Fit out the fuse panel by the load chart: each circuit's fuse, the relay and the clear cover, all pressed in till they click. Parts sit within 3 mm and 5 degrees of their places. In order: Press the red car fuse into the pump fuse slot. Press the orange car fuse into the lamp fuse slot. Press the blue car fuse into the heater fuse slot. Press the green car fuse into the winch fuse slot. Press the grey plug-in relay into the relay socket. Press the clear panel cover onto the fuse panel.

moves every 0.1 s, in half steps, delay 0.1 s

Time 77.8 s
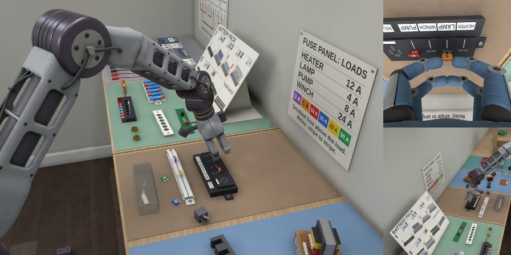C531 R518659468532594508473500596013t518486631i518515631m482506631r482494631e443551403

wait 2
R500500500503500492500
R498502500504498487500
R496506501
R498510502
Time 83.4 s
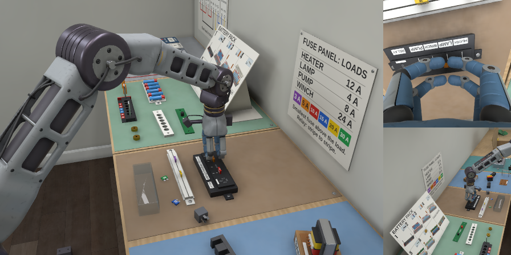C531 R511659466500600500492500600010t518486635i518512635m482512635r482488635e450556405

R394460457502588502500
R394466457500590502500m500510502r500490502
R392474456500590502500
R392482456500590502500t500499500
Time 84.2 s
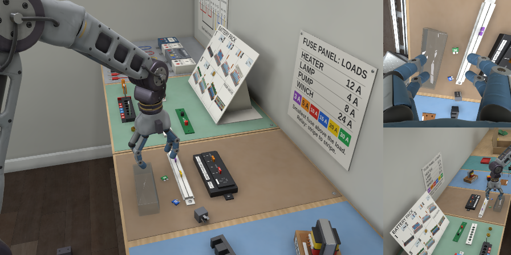C531 R468648449501600500591499542071t518456647i518544647m482544647r482456647e421532385

R475498490500522502500
hold
hold
R502500502500500500500
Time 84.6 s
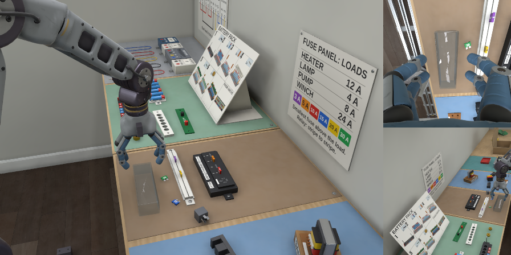C531 R462647446500600500597500523071t518456647i518544647m482544647r482456647e417530381

hold
R500500500
R500502498
R501512492
R503528484
R505548474
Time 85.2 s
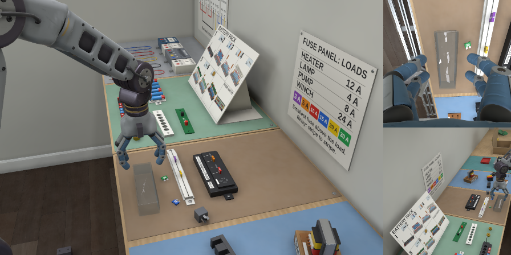C531 R462648445500600500597500523071t518456647i518544647m482544647r482456647e418530381

R508564469
R507568473500502500500
R505562483t500502498i500499498m500499498r500501498
R501546492t500505493i500495493m500495493r500505493
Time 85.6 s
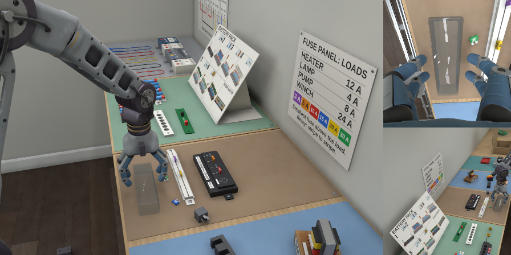C531 R463660440500600500598500522071t518456647i518544647m482544647r482456647e421532384

R501532496
R500514500t500504493i500496493m500496493r500504493
R500506500t500503494i500496493m500496493r500504493
R500502500t500503496i500496493m500496493r500504493
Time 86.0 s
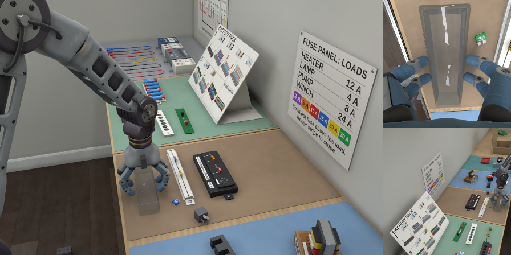C531 R463667439500600500598500522060t518462640i518538640m482538640r482462640e424534387

R500504500t500502497i500495493m500496493r500504493
R500504500t500502498i500495495m500498497r500499500
Rt500502500i500499500m500499500r500502500
R500502500t500502504i500495501m500494501r500507500
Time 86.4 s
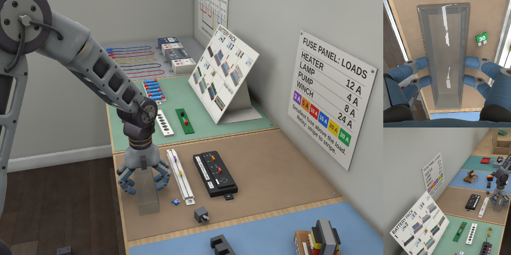C531 R463668439500600500598500522053t518464635i518534632m482534632r482465633e425534388

Rt500506503i500491500m500490499r500513497
R500500500t500508501i500487497m500487497r500514496
hold
Rt500508498i500489497
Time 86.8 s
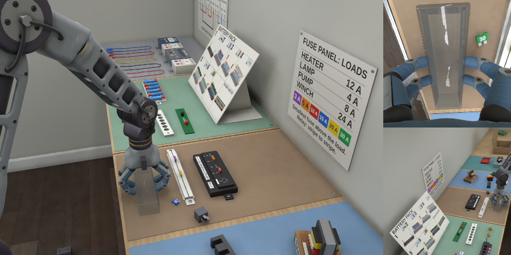C531 R463668439500600500598500522051t518465639i518533633m482533634r482466634e425534388

hold
hold
R499496496
R496492489500498500500
R488488476500496500500
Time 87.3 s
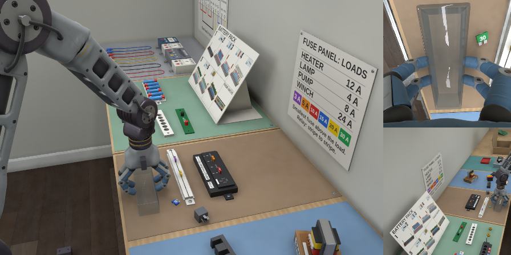C531 R463667438500600500598500522051t518466638i518533633m482533633r482466634e425534388

R480490464500496500500
R480496464500496500500
R485502471498496500500
R493506484
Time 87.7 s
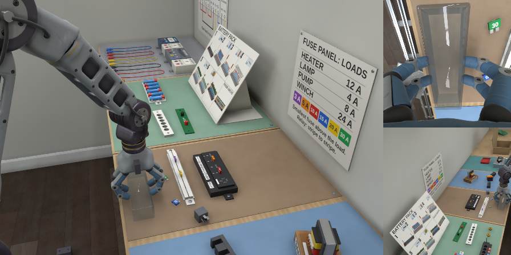C531 R460666431500600500597500525051t518466638i518533633m482533633r482466634e421532383

R497506495
R500510500
R500508500t500508497i500492498m500491498r500510497
R500506500t500502500i500497500m500497500r500503500
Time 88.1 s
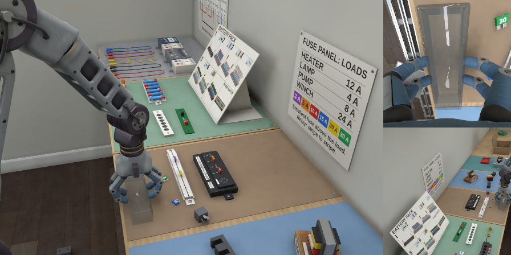C531 R459667430500600500597500525051t518466638i518533633m482533633r482466634e421532383

R500502500t500499501i500500501m500500501r500500501
Ri500500501m500500501r500499501
Rt500499502i500501502m500501502r500499502
Rt500499502i500501503m500501503r500499503
Rt500496505i500503506m500503506r500497506
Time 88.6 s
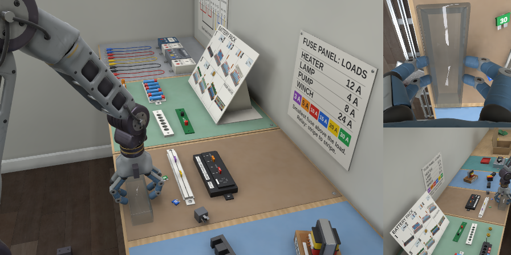C531 R459668430500600500597500525055t518464640i518535635m482535635r482464636e422532383

Rt500495506i500507510m500506510r500494509
Rt500492506i500510510m500509509r500491509
Rt500495503m500507506
Ri500504502
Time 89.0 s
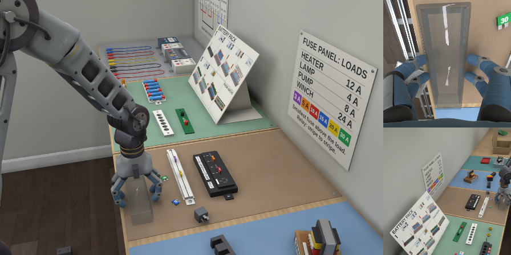C531 R459668430500600499597500525071t518457647i518544646m482543645r482456645e422532383

hold
Rt500499500m500501500
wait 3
R500502500
hold
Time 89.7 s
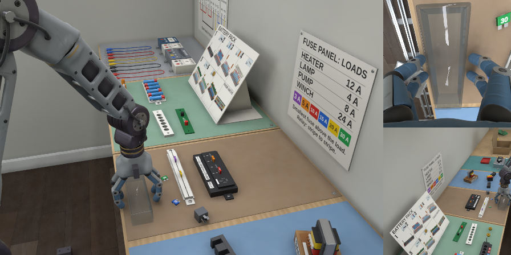C531 R459668430500600500597500525075t518455647i518546646m482546647r482454647e422532383

R500498500t500499499
R500478500
R500458500
R500448498
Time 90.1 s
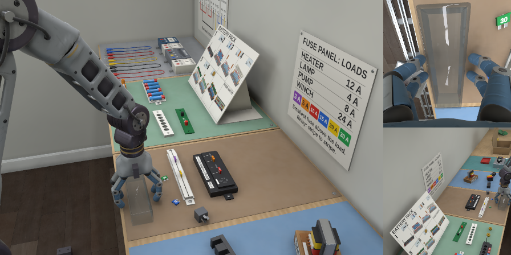C531 R459667430500600500597500525076t518454646i518546646m482546646r482454647e421531382

R500450500
R500468500
hold
R500500500
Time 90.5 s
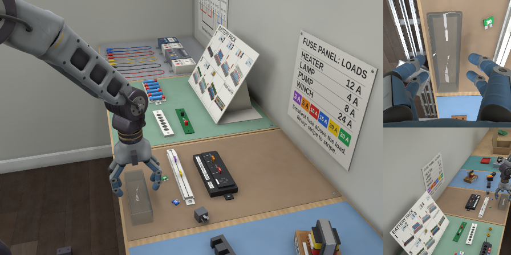C531 R459657430500600500597500525076t518454646i518546646m482546646r482454647e417529376

hold
Rt500502500i500498500m500498500r500501500
R504496499500506500500t500506496i500494495m500495496r500505496
R511492496496516499500t500509491i500491490m500491491r500508491
R528490491490536498500t500510487i500490487m500490487r500510487
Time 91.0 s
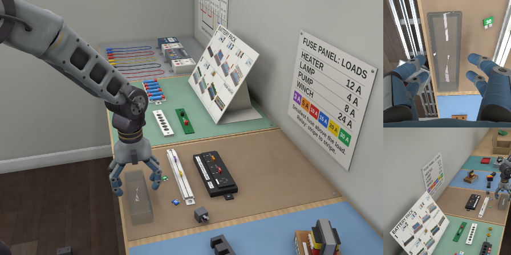C531 R459657430500600499597500524072t518456646i518544646m482544646r482455646e417529376

R545496486482558499500t500510488i500490488m500490487r500510487
R562510481477580502500t500509493i500490493m500490492r500510492
R571526480475590506500t500506497i500490497m500490496r500510496
R570542482474588510500i500490499m500490499r500510499
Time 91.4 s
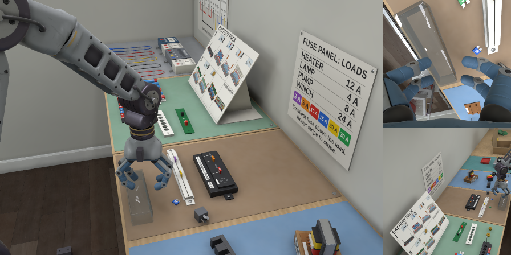C531 R468656427498599489599500486045t518469632i518530631m482531631r482469632e422531380

R563550487478578510500t500502500i500495500m500495500r500506500
R544542492486554508500t500505499i500495500m500495500r500505500
R525528494493532505500t500508500i500496500m500495500r500505500
R511514498t500505500m500496500
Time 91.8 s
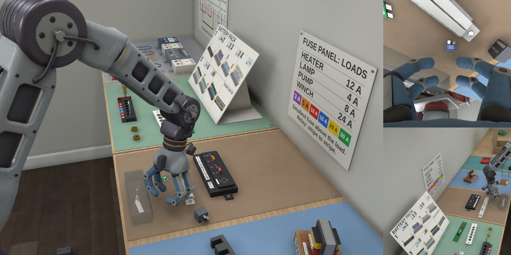C531 R480665424482596479577500436033t518473631i518522631m482523631r482477631e439541389

Rt500503500
Rt500503500
Rt500501499i500496499m500496499r500504499
Ri500499500m500499500r500500499
Rt500501500i500501500r500499500
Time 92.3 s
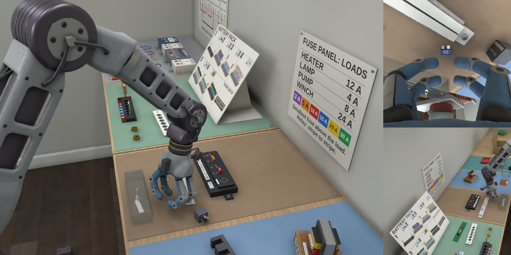C531 R481667423480596479574500432021t518480631i518517630m482517630r482483631e441542390

R498502500i500502500m500502500r500498500
R498510500500502500500
R496518499m500501500
R496524499500502500500
R496522499500502500500t500502500i500499500m500499500r500501500
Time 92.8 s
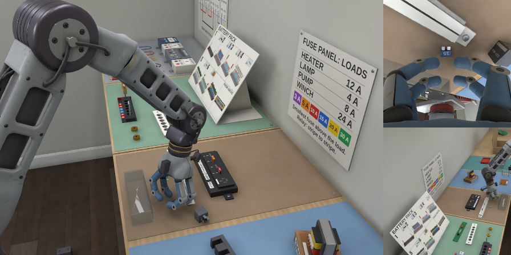C531 R481669423480596479573500432021t518481631i518519630m482519630r482481630e442543391

R498516500t500505500i500495500m500495500r500505500
R498508500t500505500
R500504500t500504500i500495500m500495500r500505500
Rt500498500i500501500m500495500r500505500
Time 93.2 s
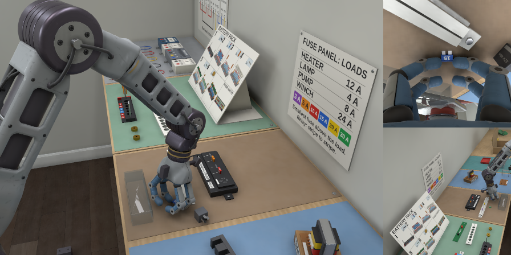C531 R480672423480596479572500431015t518485631i518516630m482515630r482485630e443544392

Rm500495500r500505500
Ri500501500m500495500r500505500
Rm500495500r500505500
Rm500495500r500505500
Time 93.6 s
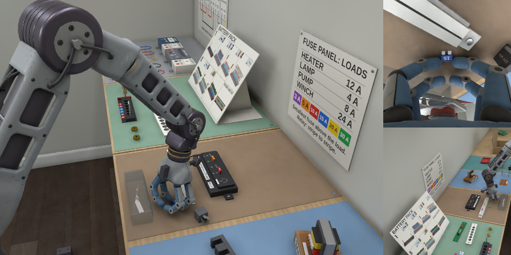C531 R480672423480596479572500431016t518484630i518516630m482510630r482490630e443544392

R500500500m500495500r500505500
R500498500t500502499i500497499m500498498r500502498
R500492500t500505499i500494498m500496497r500504497
R500486500
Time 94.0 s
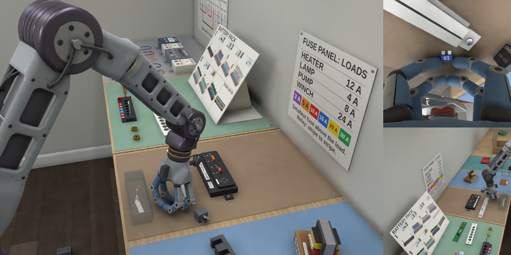C531 R480672423480596479572500431016t518484630i518516630m482506631r482493631e443544392

R498482500i500497499m500497498r500503498
R500482500t500502499m500498499r500502499
R500488500
Rt500502499
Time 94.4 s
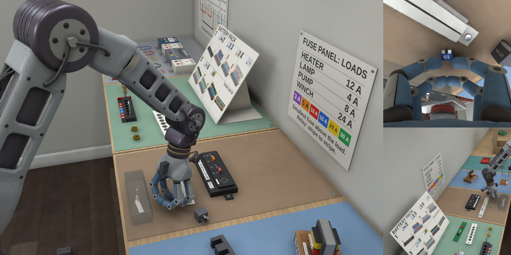C531 R480668423480596479572500431013t518486631i518515630m482506630r482494630e442543391

hold
R500500500
R502498500500498500500
R509494508498486500500
R521490518496470501500
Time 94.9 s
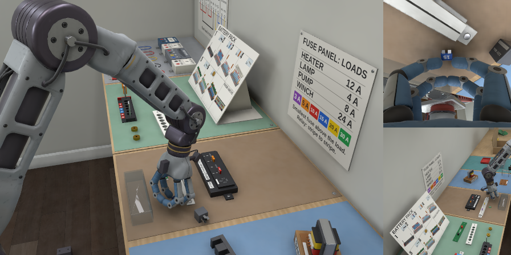C531 R480668423480596479573500432013t518486631i518515630m482506630r482494630e441542391

R538484535493444503500
R553478546491422505500
R561474558489408504500
R566472562487402502500
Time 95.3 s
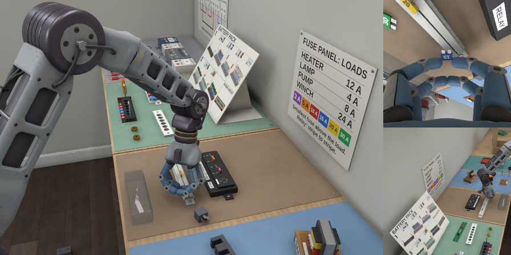C531 R489664431490594467595500470013t518486631i518515630m482506630r482494630e443546396

R567470567486400498500t500504499i500496499m500496499r500504499
R567472569487398496500t500504498i500495498m500496498r500504498
R565478570489398494500i500494498m500495498r500505498
R565484570489400492500t500505497i500493497m500494497r500506497
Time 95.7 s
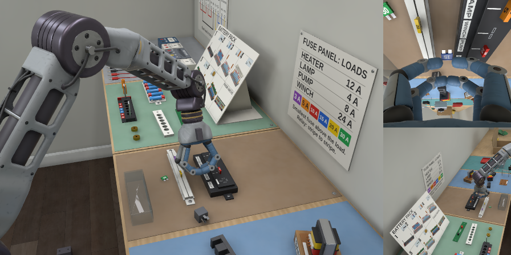C531 R504658444517590461591500540013t518486631i518515631m482506630r482494630e442552405

R562490572492400490500
R560496574492398488500
R558498573494398487500
R556500571496400487500
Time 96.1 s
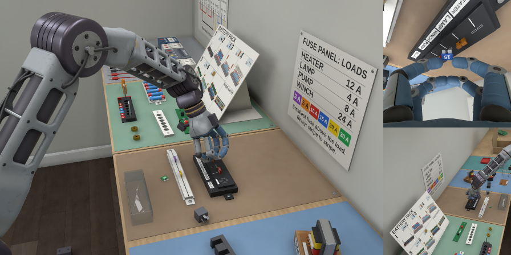C531 R518656460546586478542501591013t518486631i518515631m482506630r482494630e440553409

R550506564500408488500
R541516554502422490500
R528530537503446492500
R517544519503468496500
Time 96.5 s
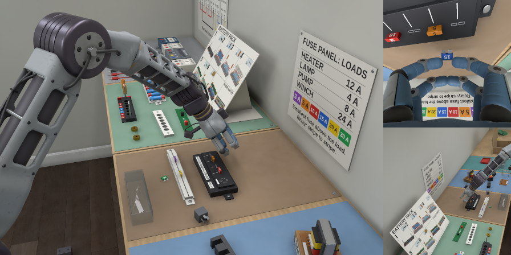C531 R528658474556582509483501598013t518486631i518515631m482506630r482494630e442553407

R505542507t500504498i500494498m500496498r500505498
R502530502t500503498i500495498m500497498r500503498
R496516499500500500500m500497499
R494506497r500503498
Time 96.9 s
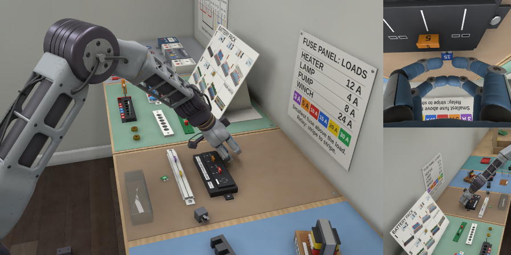C531 R529665476556582515474500596013t518486631i518515631m482506630r482494630e445556409

R494496497499500504500t500503499
R496494497498500510500
R496492497495500515500
R494492497495500519500
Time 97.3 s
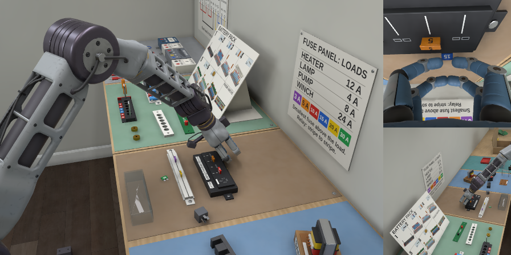C531 R528665475552584514473500596013t518486631i518515631m482506631r482494630e445556408

R492492499495500519500
R492494499495500519500
R490498498495500519500
R491498496495500519500
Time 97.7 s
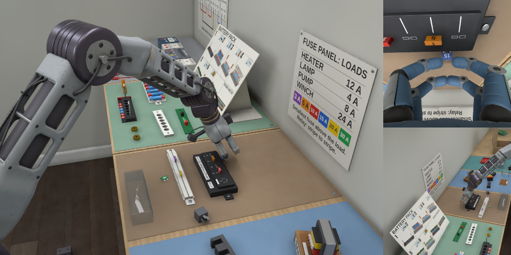C531 R526664475540591511473500596013t518486631i518515631m482506631r482494630e447556408

R492498499498500514500
R496498499499500508500
R500490500499500504500
R500480500
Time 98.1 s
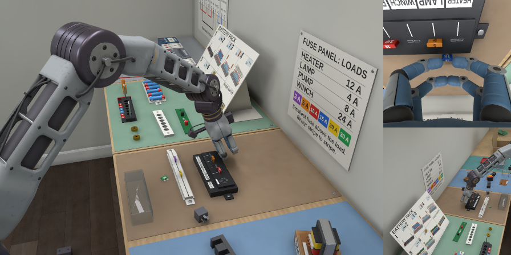C531 R524663474532594509473500596013t518486631i518515631m482506631r482494630e449558408

R496476499
R487478502
R469486505
R456494508
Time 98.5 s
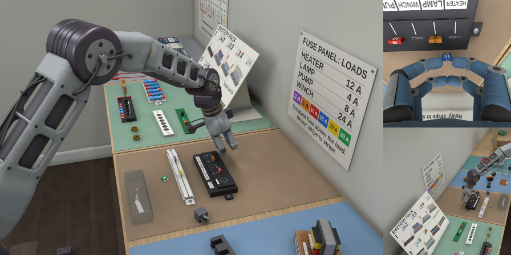C531 R523659475531595509473500596013t518486631i518515631m482506631r482494630e447556407

R460500507
R477502504
R489502502
hold
